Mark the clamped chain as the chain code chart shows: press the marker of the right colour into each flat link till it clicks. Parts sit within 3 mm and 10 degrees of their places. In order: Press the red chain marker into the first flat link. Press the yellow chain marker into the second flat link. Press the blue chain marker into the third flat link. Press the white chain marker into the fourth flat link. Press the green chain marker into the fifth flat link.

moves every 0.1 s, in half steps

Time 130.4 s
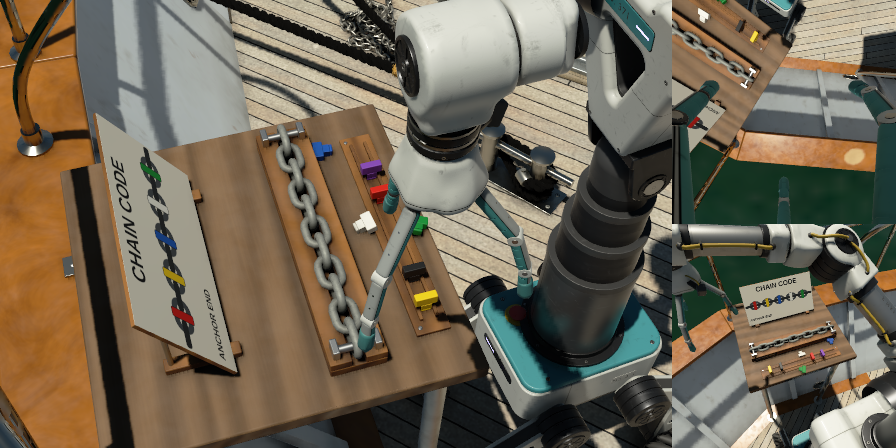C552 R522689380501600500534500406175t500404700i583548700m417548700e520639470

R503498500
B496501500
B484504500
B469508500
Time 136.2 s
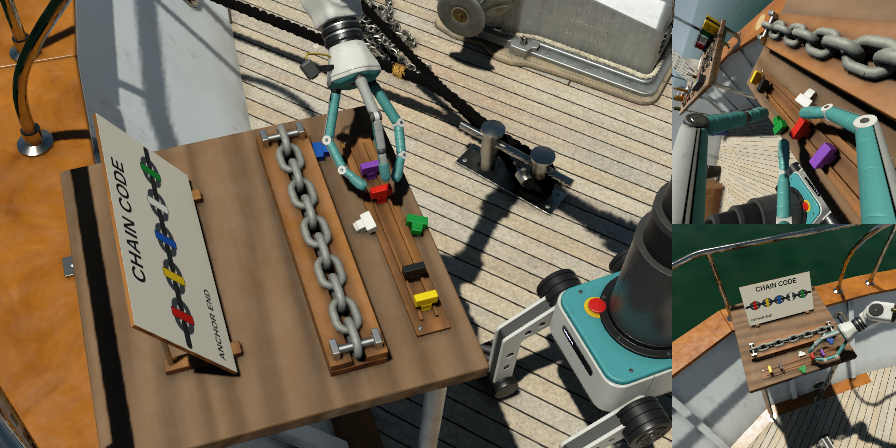C552 R515759473525554420484584552045t500471700i525515700m475514700e551687598

hold
R503496498
R505496496
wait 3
R503504498
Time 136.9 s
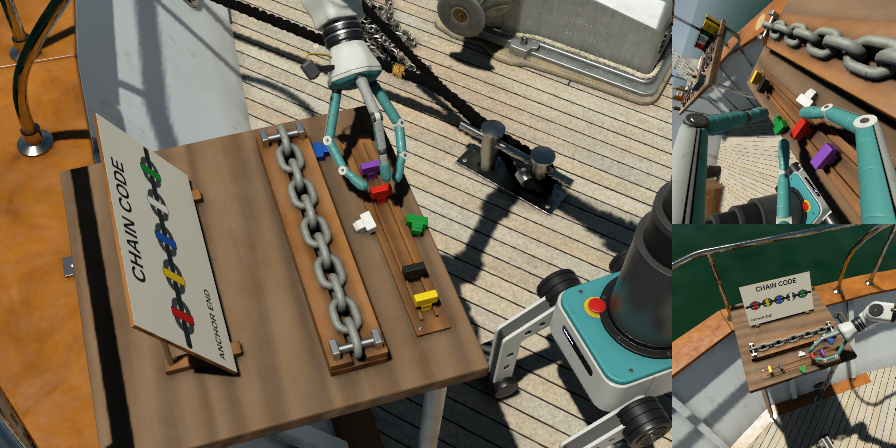C552 R516758473525554420484584552045t500471700i525515700m475514700e551687598

R503512498501502502500
R502520499
R503524500
R502522499500500500500
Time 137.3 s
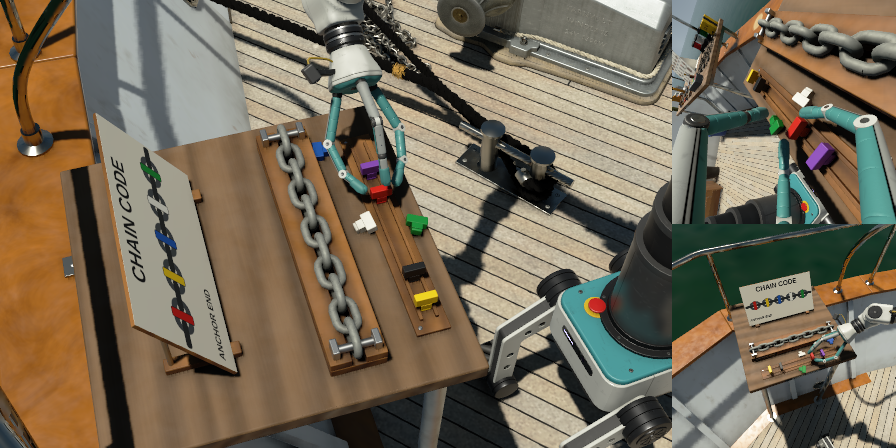C552 R516761473524555420484584552045t500471700i525515700m475514700e551688598

R502518499
hold
hold
hold
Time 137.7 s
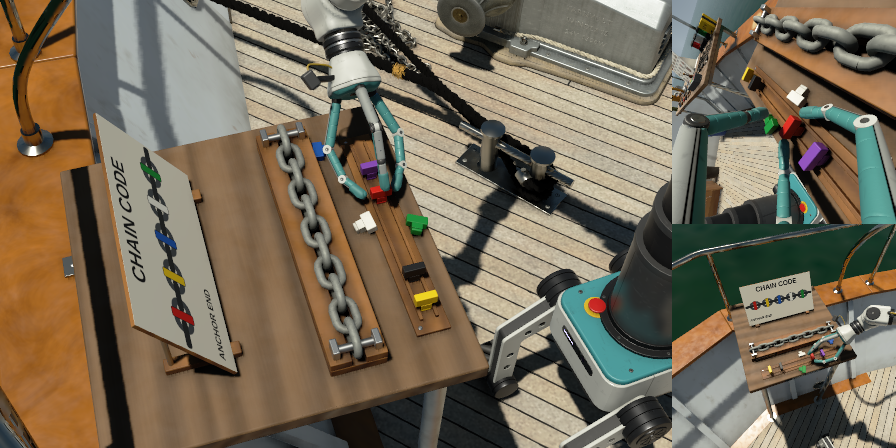C552 R515764473524554420484584552045t500471700i525515700m475514700e551689597

Rt500503500i497498500m502499500
Rt500509500i493496500m507496500
R504500499t500512500i489494500m510494500
Rt500506499i492495498m509495498
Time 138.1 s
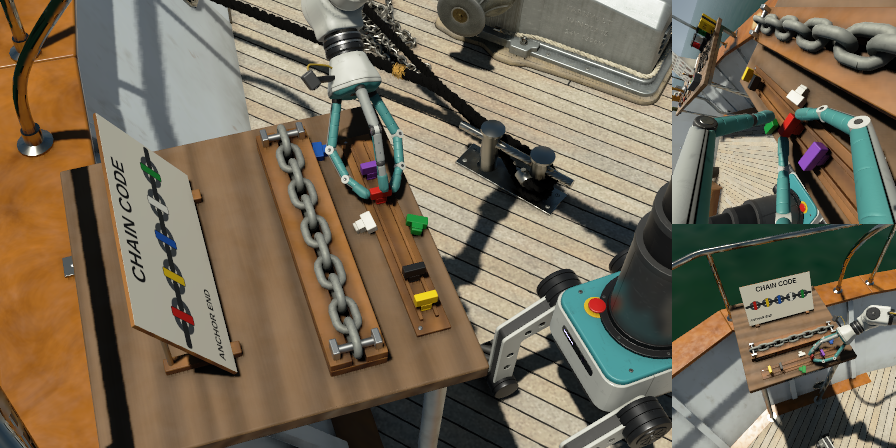C552 R516764473524554420484584552030t500481700i521510700m479510700e551689597

Rt500511495i481490492m519490492
Rt500519491i470484486m531484486
Rt500519492i467485485m533485485
Rt500511495i467488486m533488486
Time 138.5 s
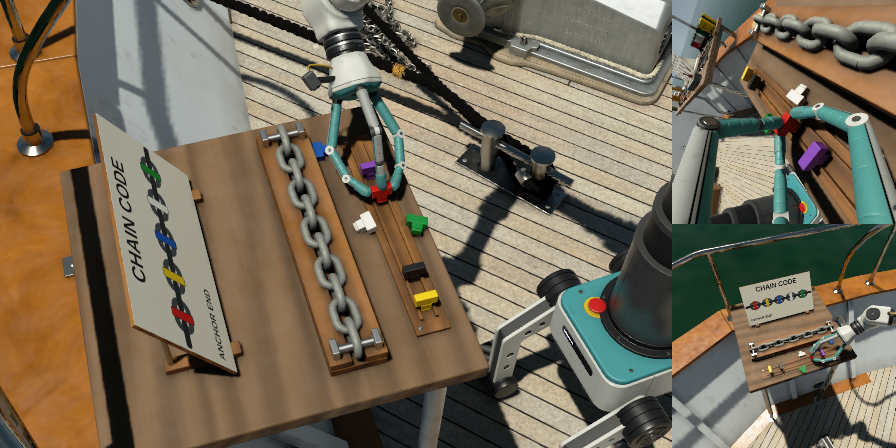C552 R516764473524554420484584552019t500492694i520504698m481505698e551689597

Rt500509497i466488486m533488486
Ri466489486
hold
Rm534488486
Rm534489486
hold
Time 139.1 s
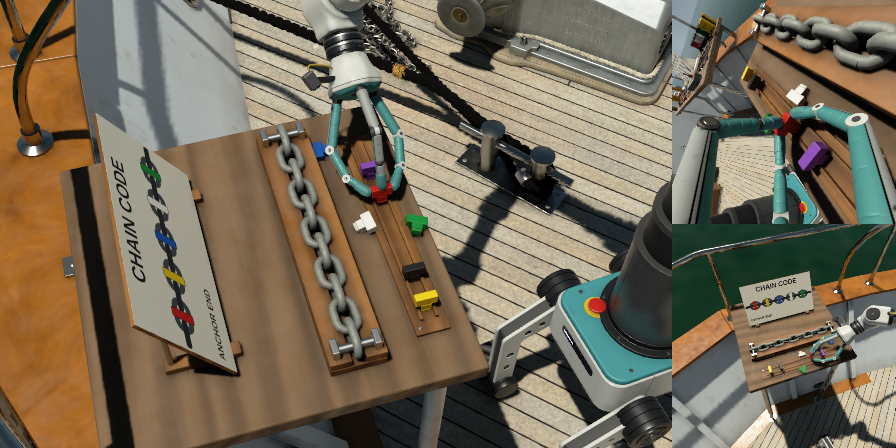C552 R516764473524554420484584552019t500492694i519504698m481505698e551689597

Ri466490486
R503496498
R502486493
R499476486
R493468462i465490486e479486476
R487468434501500502500m535490486
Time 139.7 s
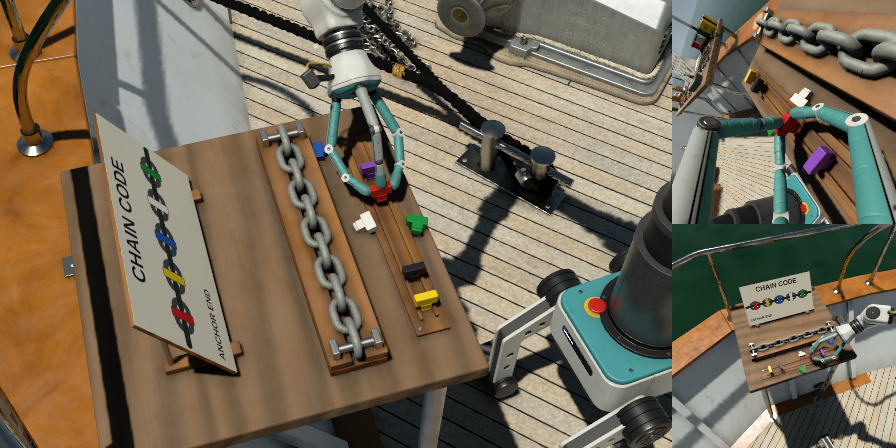C552 R515762471524554420484584552019t500492694i519504698m481505698e550688596

R477466396
R470464368504502502500t500508497i465491486
R466462349504502502500e423476385
R465460342504502502500e427474377
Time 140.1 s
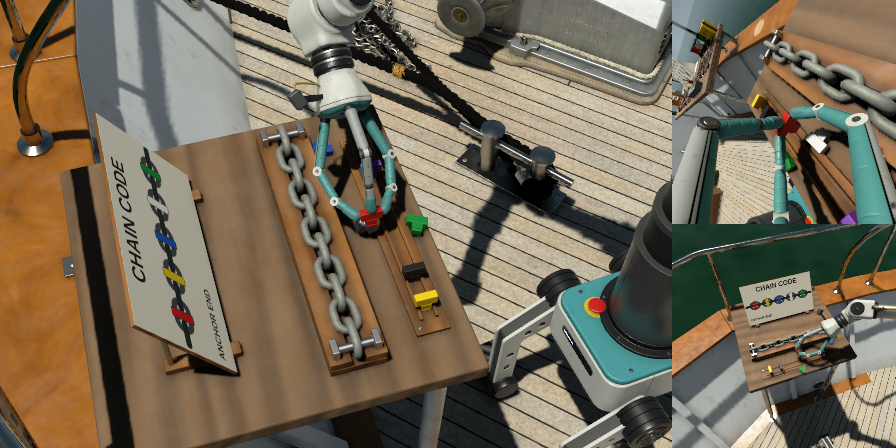C552 R510757453524556420484583553019t500492694i519505698m481505698e540684583

R465460339504502502500e432474368
R465462342e441478363
R470470358m536490485e455484378
R476484382501502502500i464491485e465498390
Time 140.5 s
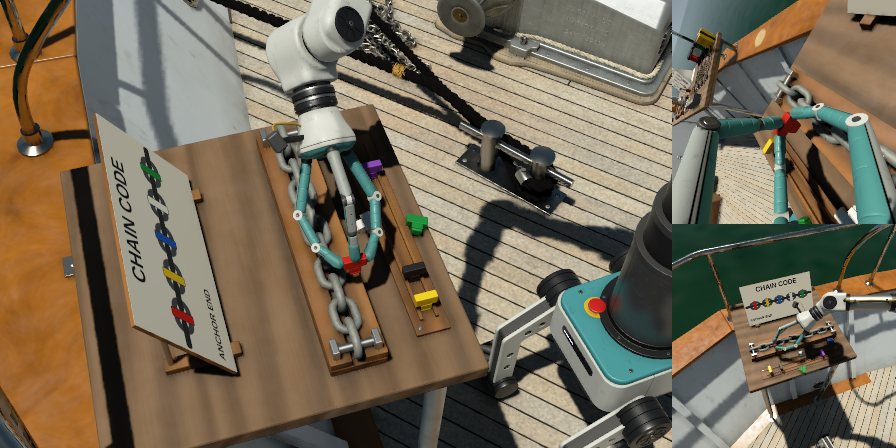C552 R504751429523557421484582555019t500492694i519505698m481505698e529680562

R483500417m536491485
R491512449
R496514475i464492485
R500508490t500507498
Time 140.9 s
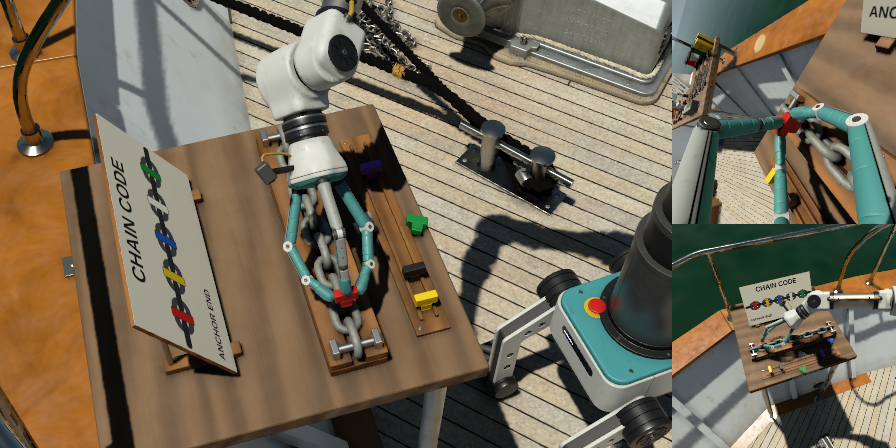C552 R502753418523558422484582556019t500492694i519505698m481505698e526681552

hold
hold
hold
R504504499501498502500
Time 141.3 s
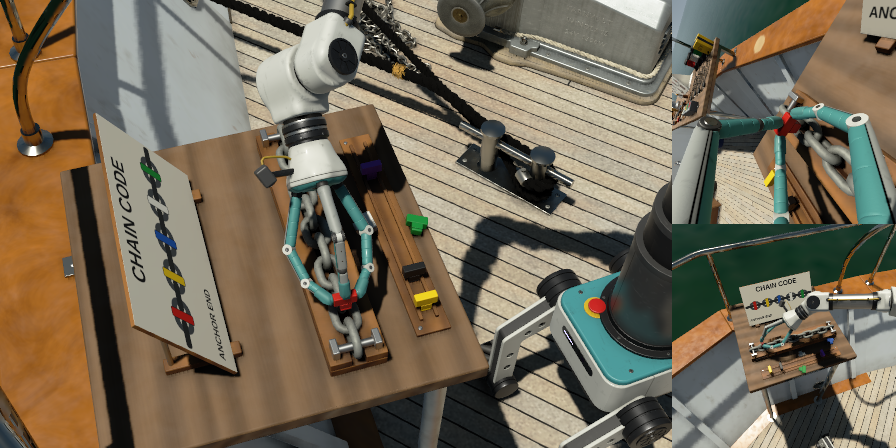C552 R502753418523558421484582555019t500492694i519505698m481505698e526681551

R503510498500494503500i463492485m537491485
R503518498
R502524499
R501528502
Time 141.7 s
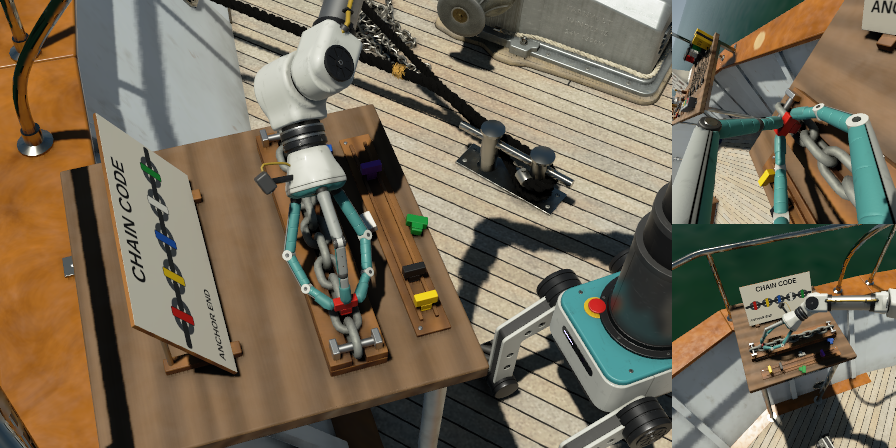C552 R502756418524558422482582555019t500492694i519505698m481505698e526684550

R501530504
R501530504t500506498
R501530507m537491484
R501530507m538491484
